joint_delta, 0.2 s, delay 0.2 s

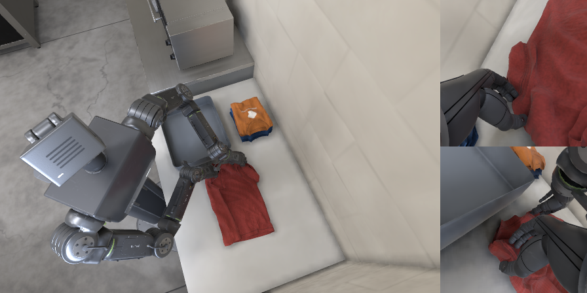R joints 28 -5 -92 85 8 -65 46, 249 214 27, -9 -6 -99, 62 78 -10, 32, tips 13 17 105, 18 61 105, 3 62 105, -10 61 102, -23 63 92. L joints -13 50 -29 112 -2 -58 64, 370 319 16, -3 10 -99, -97 -23 1, 32, tips 13 -17 105, 17 -61 105, 3 -61 105, -10 -62 102, -23 -64 92. Torso joints 848. Base. Camera 490 -78 1208, -18 35 -92, 93 35 -5

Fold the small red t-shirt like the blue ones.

R504508505535490485504500t500500500i500500500m500500500r500500500l500500500 L490522516531523494504499t500500500i500499500m500499500r500500500l500501500 B500500500
